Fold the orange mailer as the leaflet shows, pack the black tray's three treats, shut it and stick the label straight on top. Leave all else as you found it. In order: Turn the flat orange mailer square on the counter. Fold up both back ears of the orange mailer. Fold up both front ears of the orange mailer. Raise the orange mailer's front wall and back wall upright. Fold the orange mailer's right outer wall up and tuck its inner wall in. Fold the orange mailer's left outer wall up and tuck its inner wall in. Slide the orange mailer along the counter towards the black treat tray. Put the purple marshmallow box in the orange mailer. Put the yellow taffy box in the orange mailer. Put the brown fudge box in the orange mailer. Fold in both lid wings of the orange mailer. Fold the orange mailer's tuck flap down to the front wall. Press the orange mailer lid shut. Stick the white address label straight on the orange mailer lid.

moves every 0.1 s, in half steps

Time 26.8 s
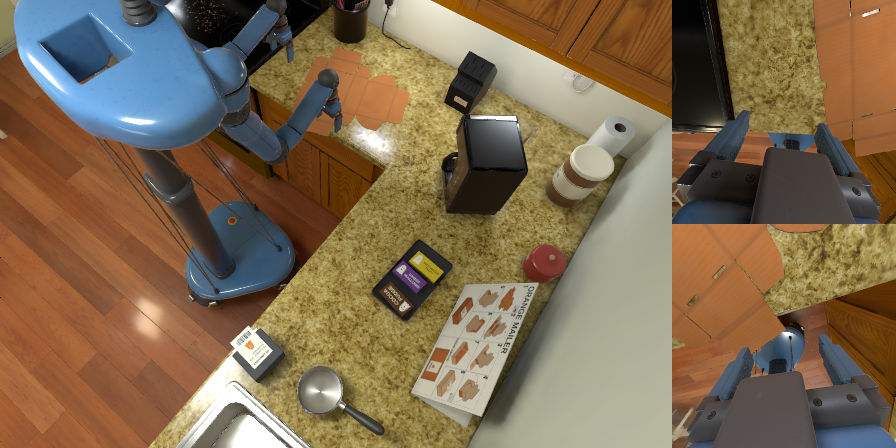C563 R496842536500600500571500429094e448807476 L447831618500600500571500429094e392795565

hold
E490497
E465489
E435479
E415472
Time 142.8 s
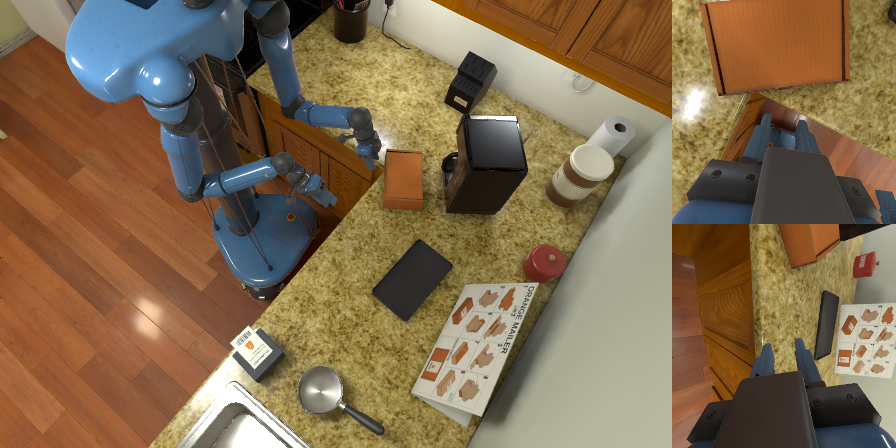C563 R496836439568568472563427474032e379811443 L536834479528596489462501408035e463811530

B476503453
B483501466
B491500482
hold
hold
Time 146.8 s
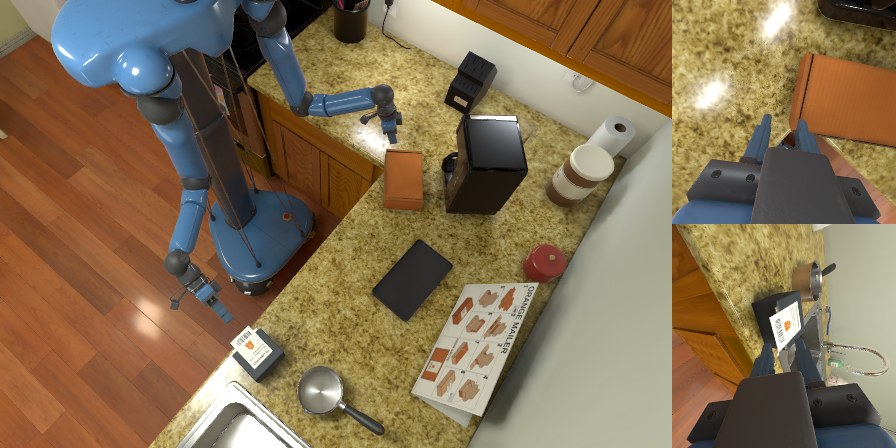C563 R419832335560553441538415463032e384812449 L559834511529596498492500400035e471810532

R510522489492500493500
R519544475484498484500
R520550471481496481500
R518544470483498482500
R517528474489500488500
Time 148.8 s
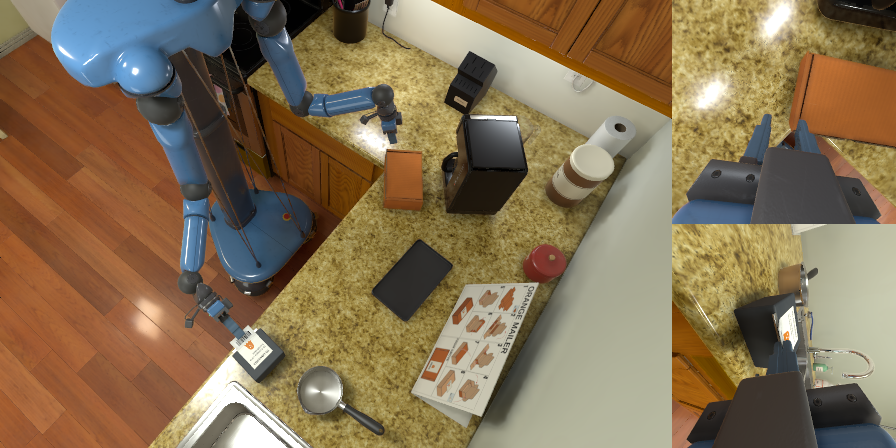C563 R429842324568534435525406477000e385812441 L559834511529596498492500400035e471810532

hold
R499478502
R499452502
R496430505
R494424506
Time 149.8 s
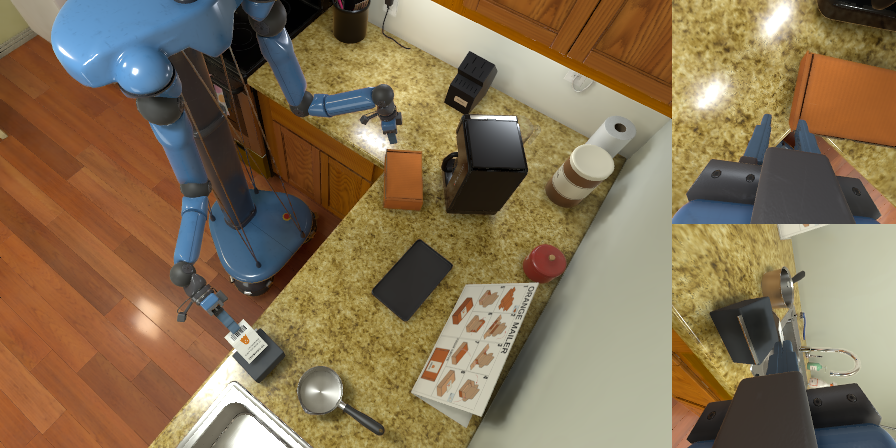C563 R428826325568535435525406476000e385812442 L559834511529596498492500400035e471810532

hold
R532500536500494500500
R565500570500490500500
R577500583500490500500
R578498581498490499500
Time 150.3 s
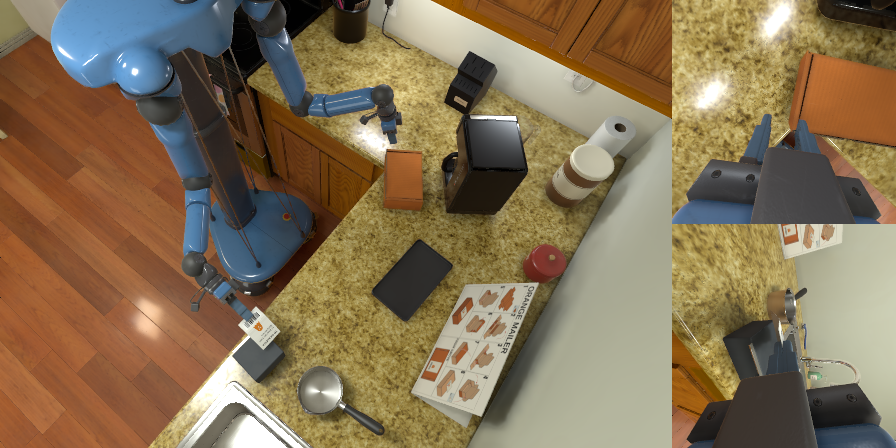C563 R439826337571535439527406478000e385812451 L559834511529596498492500400035e471810532

R578498581498488499500
R576500581500488500500
R574500580501488498500
R574500580501488498500
R576500581500488500500
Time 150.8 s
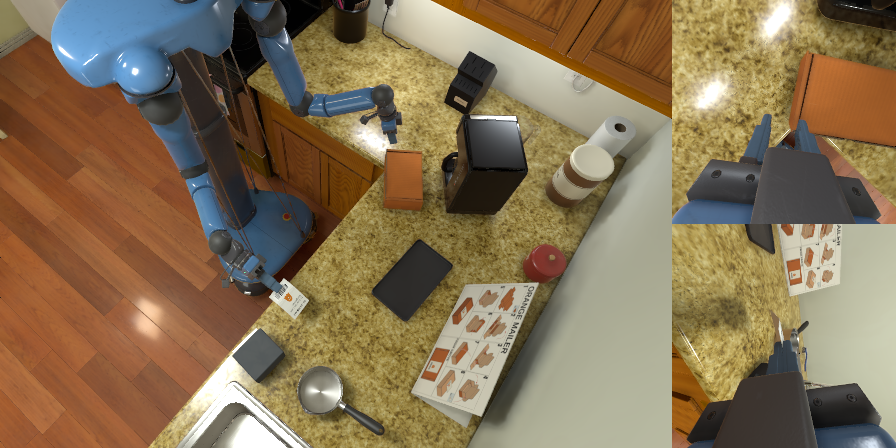C563 R460826359578534447528406481000e380812462 L559834511529596498492500400035e471810532

R576500583500488500500
R576500583500488500500
R576500581500488500500
R576498581501488498500
R576500581501488498500
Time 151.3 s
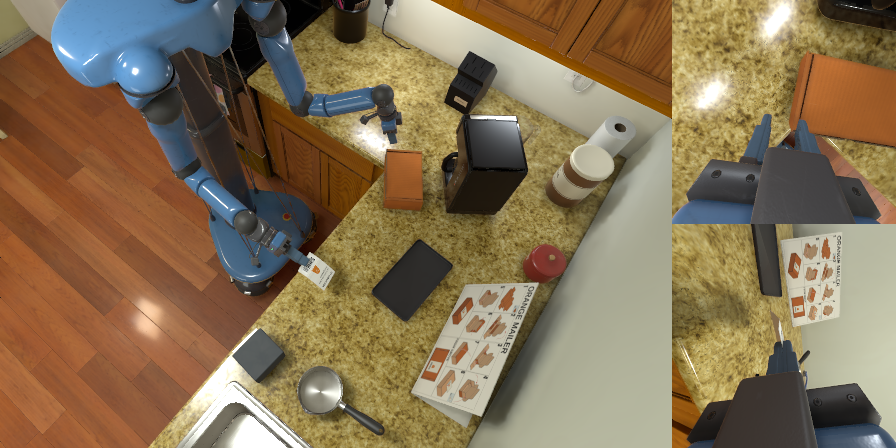C563 R481826381583534455530406484000e374811462 L559834511529596498492500400035e471810532

R576500581500488500500
R576500581500490500500
R576500581502490501500
R576498581502488501500
R576500581500488500500
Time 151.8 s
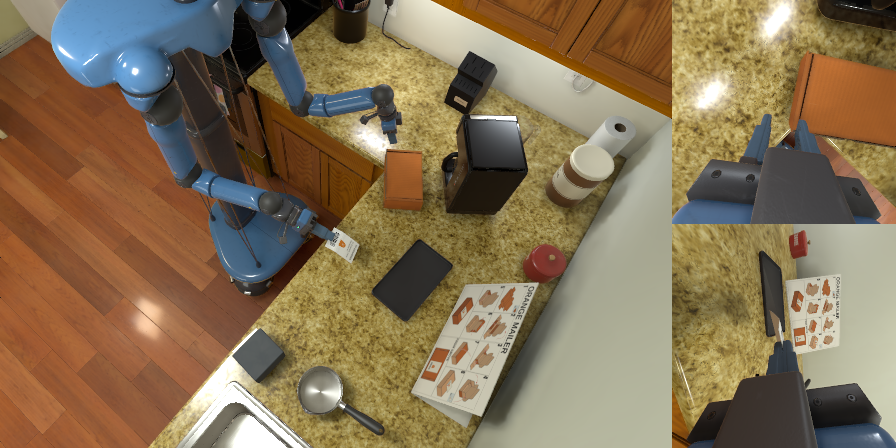C563 R502826404587534464532406487000e377812455 L559834511529596498492500400035e471810532

R576500581500488500500
R576500581500488500500
R576500581500488500500
R576500581502488501500
R576500581502488501500
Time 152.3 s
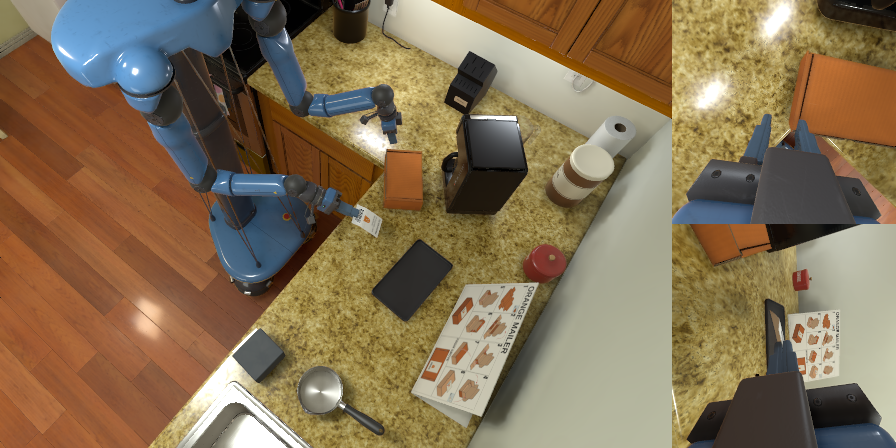C563 R521826424590534472532406490000e391812451 L559834511529596498492500400035e471810532

R576500581500488500500
R574500582500488500500
R574500582500488500500
R574500580500490500500
R574500580500490500500
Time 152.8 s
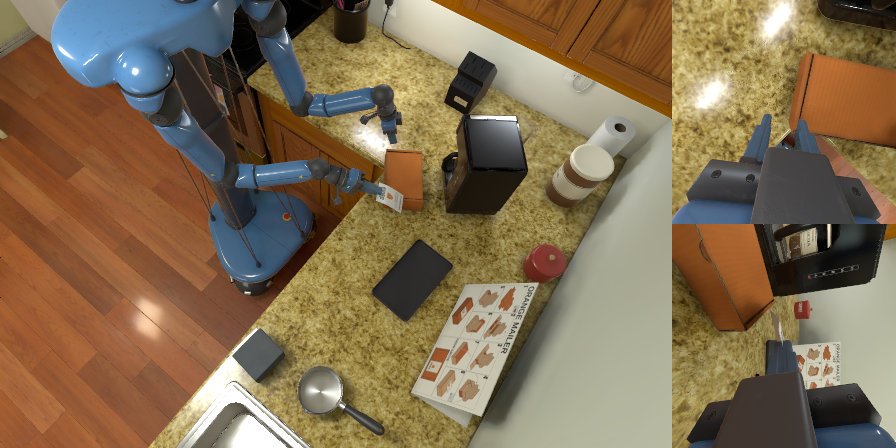C563 R544826448592534482533406494000e410809454 L559834511529596498492500400035e471810532

R572504581500488500500
R567512584502488501500
R557522582502490501500
R532538568500492500500
R505550546500492500500
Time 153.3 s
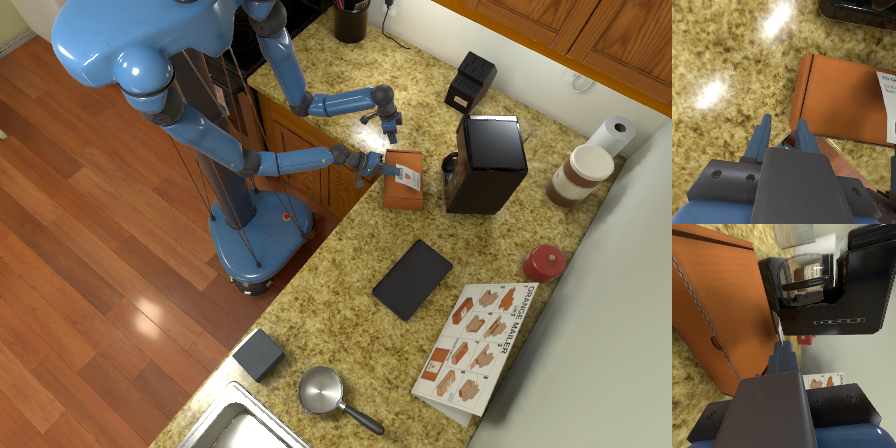C563 R561831470594534491534406497000e428801460 L559834511529596498492500400035e471810532

R490548522
R487538506
R489532501
R492526499
R496514501
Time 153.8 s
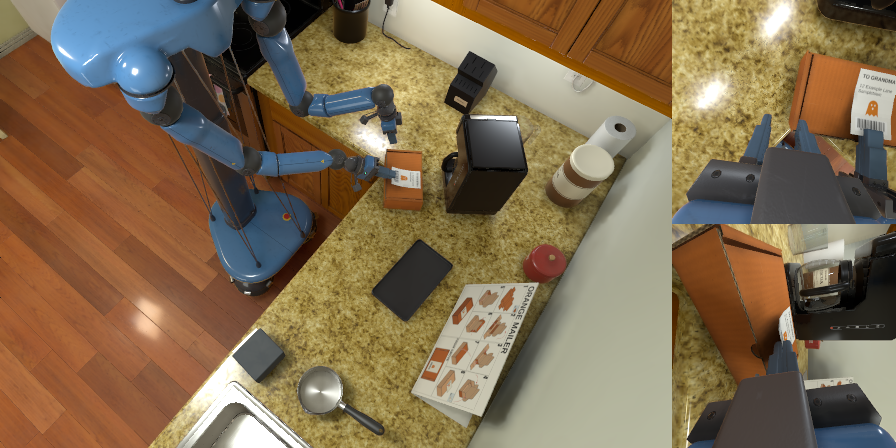C563 R558841473594534493534406497000e428801461 L559834511529596498492500400035e471810532

R498506499499500502500
hold
hold
hold
hold
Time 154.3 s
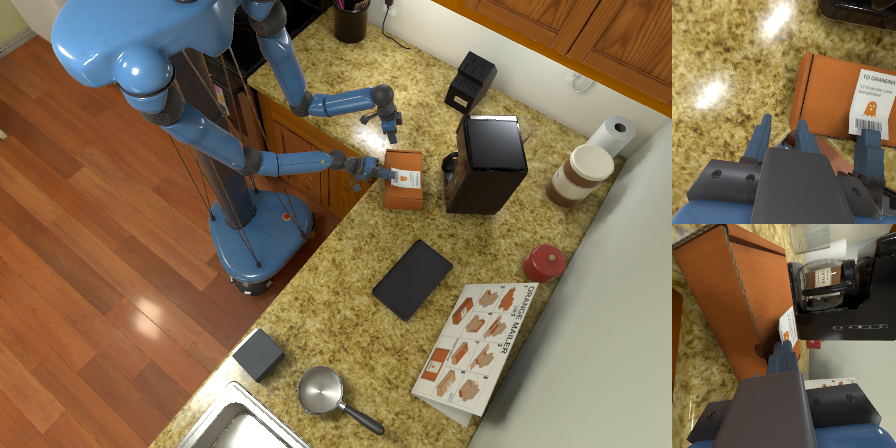C563 R558842473594534493534406497000e428801461 L559834511529596498492500400035e471810532

hold
R499498497
hold
hold
R500500500
hold
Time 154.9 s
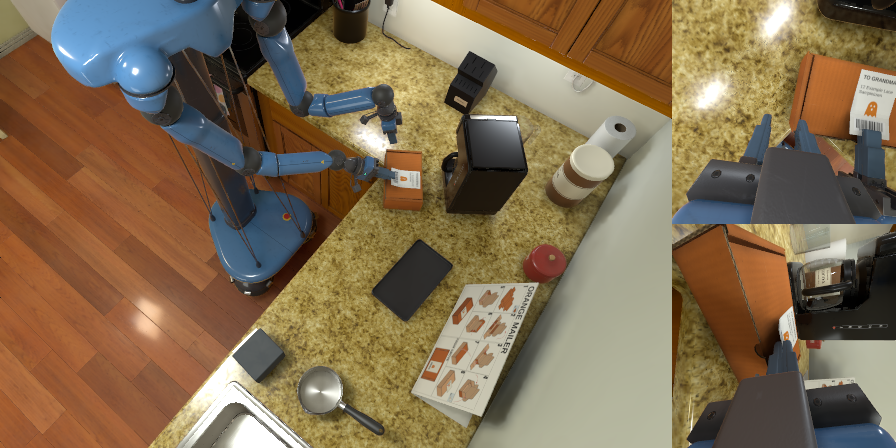C563 R558842473594534493534406497000e428801461 L559834511529596498492500400035e471810532

L518502485501500504500
L549506455501500515500
L569510435501500522500
L574512426501500522500
L560514421502500518500
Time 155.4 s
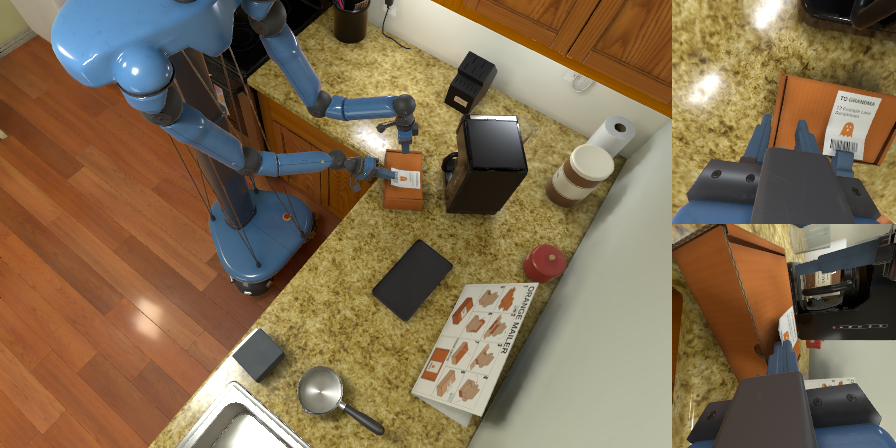C563 R558842473594535493534406497000e427801461 L572836499516599499492500400035e491802524

L538514414502500513500
L519516405501500511500
L506518401499500508500
L500520418498500506500
L500522449499500504500
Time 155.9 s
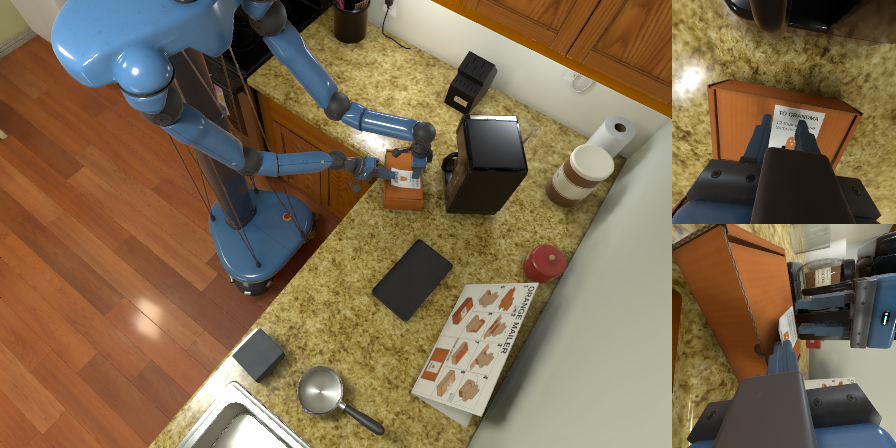C563 R558842473594534493534406497000e428801461 L578841474505600500492500400035e504789510

L501524477499500504500
L500524494499500504500
R500496500 L498516499499500504500
R500492500
R500494500500500500516
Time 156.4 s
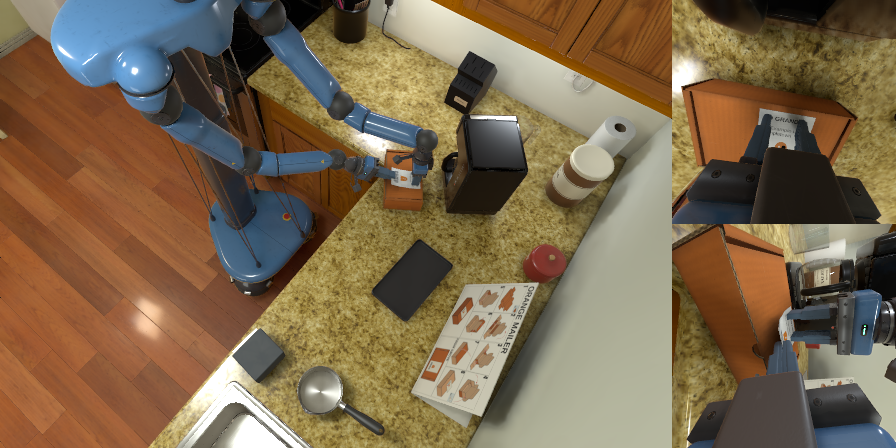C563 R558841473594534493534406498000e428801461 L578845471502600500492500400036e506786508

R500498500
R500500500
hold
hold
hold
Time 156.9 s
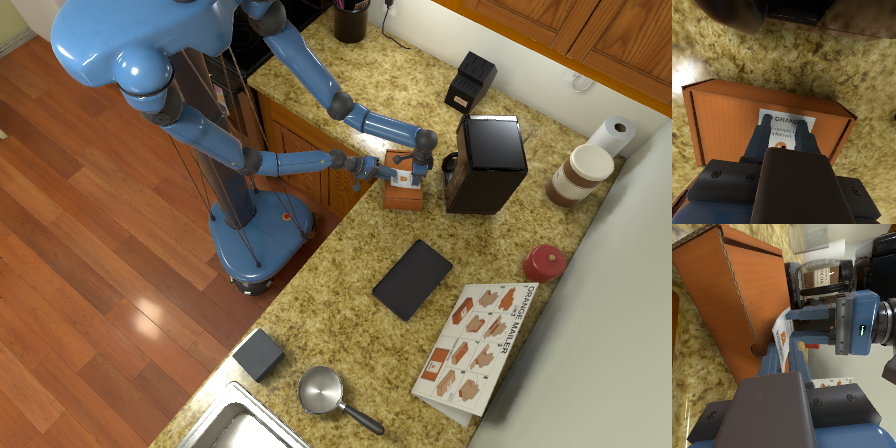C563 R558841473594534493534406498016e427801461 L578845471502600500492500400036e506787508

R487496500
R465488499501500503500
R447482488501502509517
R437480474501502515500
R432478464501500522520 L483502501500500500500
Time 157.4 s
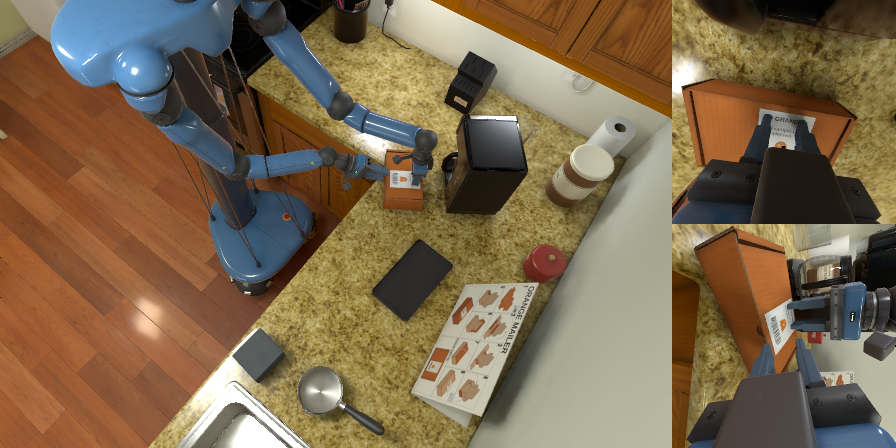C563 R547837470591540492540408497033e416807459 L578845471502600500492500400036e506787508

R429478459502498526500 L454488504501500496500
R443482468501498522500 L446490505
R469490485501500511500 L463510504
L482520504499500502500
L495512503
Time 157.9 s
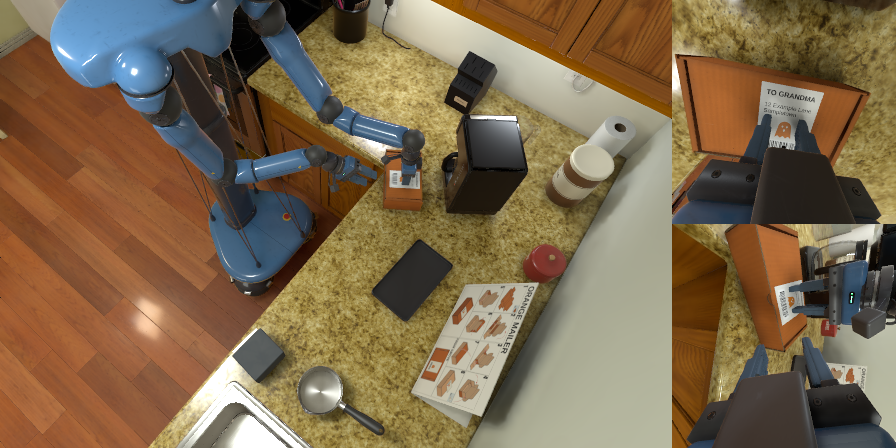C563 R535834464585553494553415496050e407809455 L569845472505600500492500400035e497794511

L482502504
L454486506501500498500
L446488505
L461508504500500500500
L480520502501500504500
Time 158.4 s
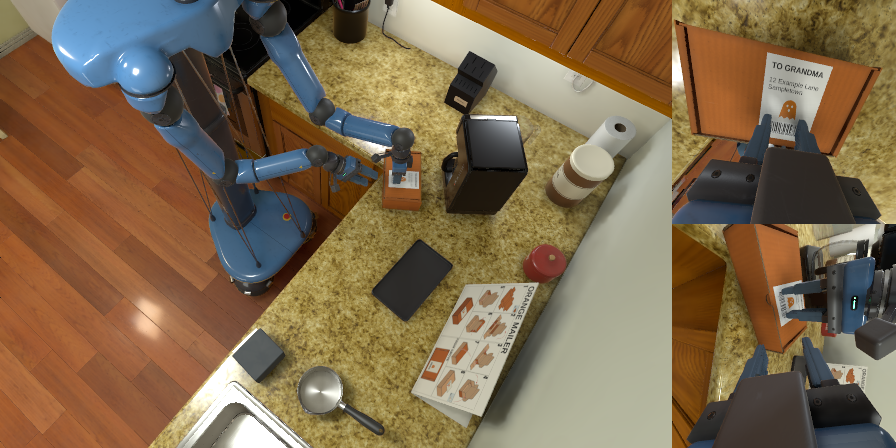C563 R536834464585553493553415496050e407809456 L560845473505600500492500400035e490800514

hold
L500492513499500496504
L501460534499500483500
L499442559498500476514
L493454584499500478500
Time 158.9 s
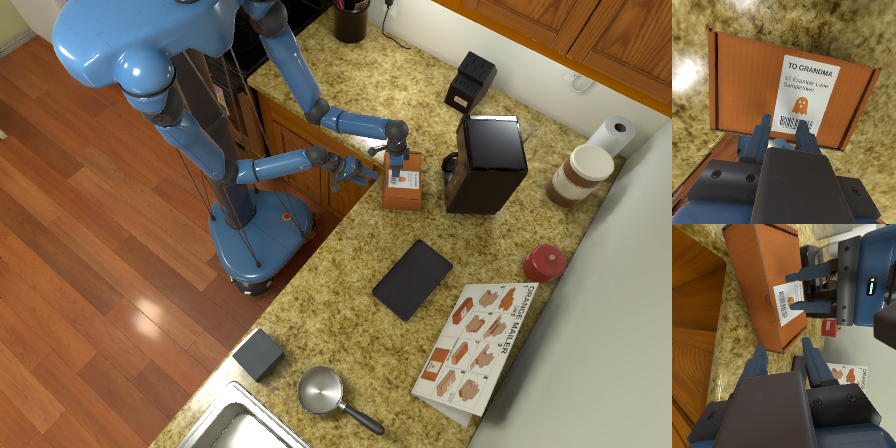C563 R536834464584553493553415496050e407809456 L560839480514599499492500400044e484804518

L490472598500500481516
L491478601500500481500
L495480597499500483510
L495482591499500485500
L495486570500500487500
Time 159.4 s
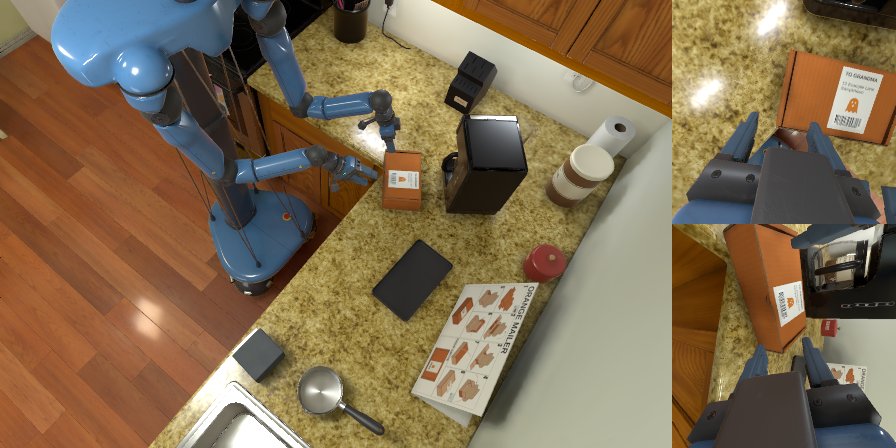C563 R536834464585553493553415496050e407809456 L557832506531595497492499400070e470810531

L498492537501500492500
L500498513
hold
L500500500
hold
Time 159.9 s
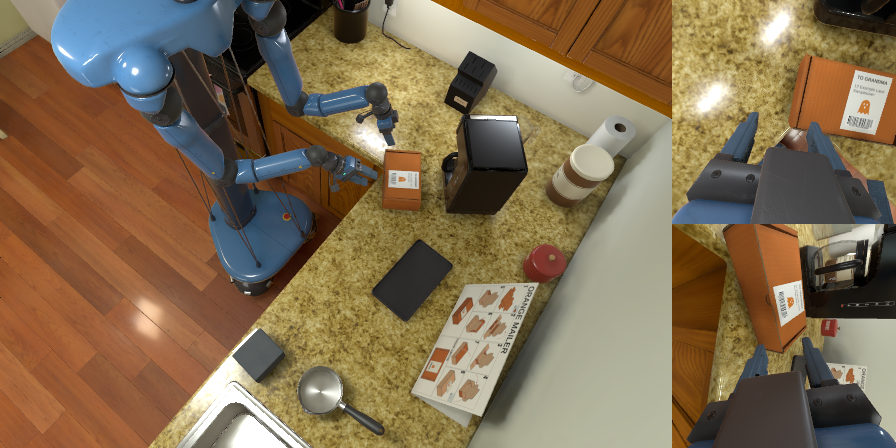C563 R536834464585553493553415496050e407809456 L557831511534594497492500400070e467811533

hold
hold
hold
hold
hold
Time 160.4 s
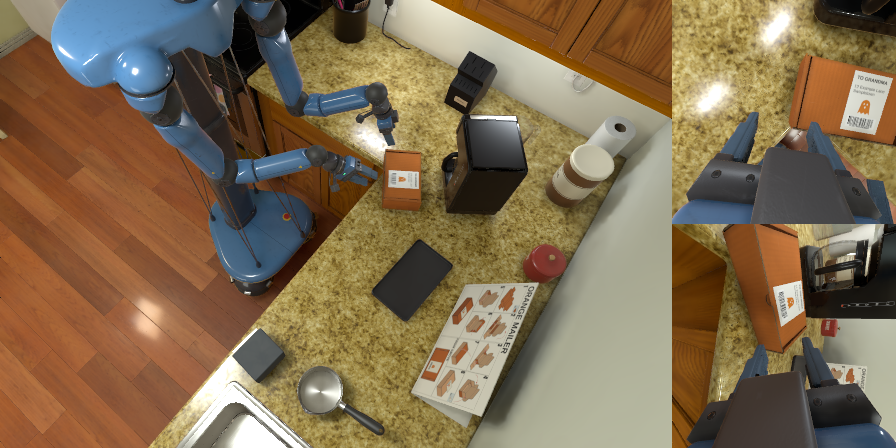C563 R536834464585553493553415496050e407809456 L557831511534594497492500400070e467811533

hold
hold
hold
hold
hold
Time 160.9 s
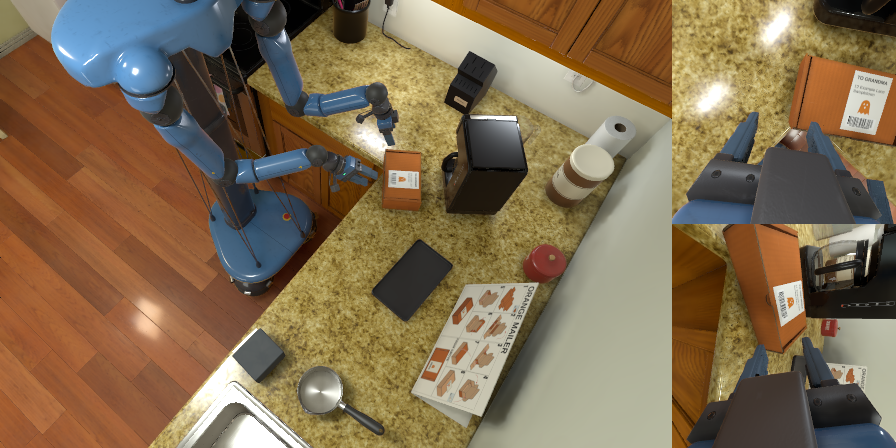C563 R536834464585553493553415496050e407809456 L557831511534594497492500400070e467811533

done
